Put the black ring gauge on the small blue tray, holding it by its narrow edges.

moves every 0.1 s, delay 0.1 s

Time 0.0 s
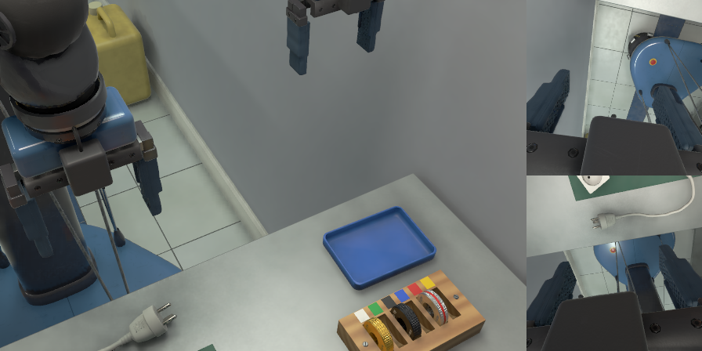C545 R458608347500600500412500453094e388569378 L520612421500600500412500453094e448579445

hold
R500502500 L500502500
R500509500e500509500 L500509500e500509500
R500518500e500518500 L500518500e500518500
R500523500e499522500 L500522500e499522500
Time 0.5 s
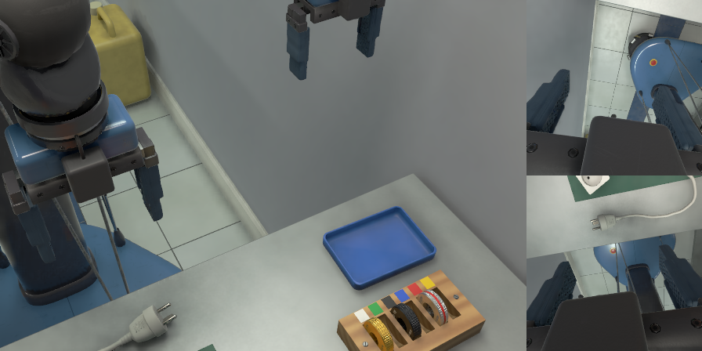C545 R458611347500600500412500453094e388571378 L520616421500600500412500453094e448581445

R500523500e499521500 L500523500e499521500
R500521500e500521500 L500522500e499520500
R500516500e501520500 L500516500e501520500
R500507501e501513500 L500507500e502513499
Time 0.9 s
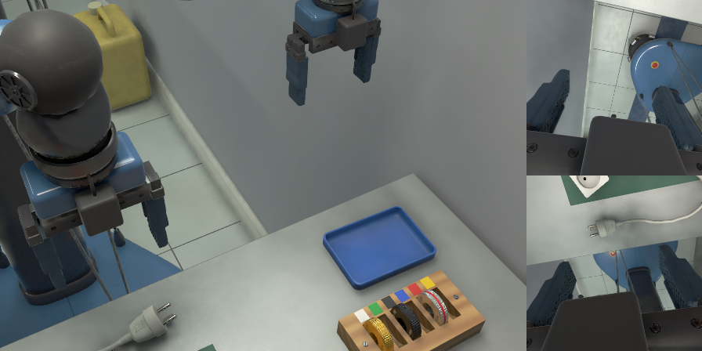C545 R459621346500600500412500453094e388580378 L520626421500600500412500453094e448590445

hold
R500499500
hold
hold
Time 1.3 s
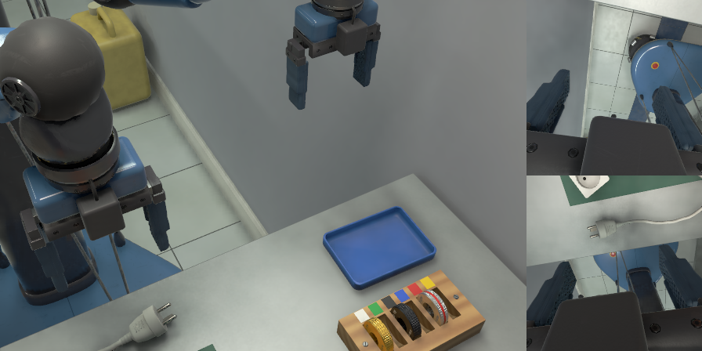C545 R459622347500600500412500453094e388584378 L520627421500600500412500453094e448593445

L502503490500494500474
L506506478500486500500
L509508467500479500500
L512510459500474500500
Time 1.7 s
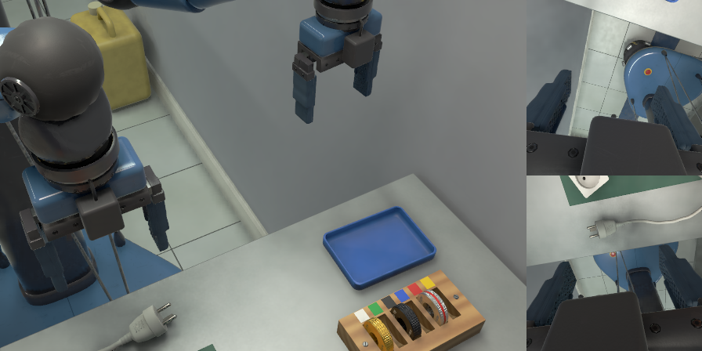C545 R458622347500600500412500453094e388584378 L522628414500600500419500441083e450593444

L513512454500471500500
L513512452499470500500
L513512451499469500500
L514512451499469500500
